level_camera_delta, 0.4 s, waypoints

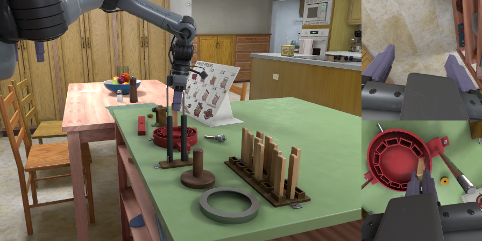R -17 264 1145, -12 99 -1, -5 1 100, 8. L -545 82 1132, 0 100 0, 98 0 -20, 94. Base. Camera 380, 0 27 96, 100 0 0

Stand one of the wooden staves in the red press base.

R500499500500500500515 L500500500 B500500500
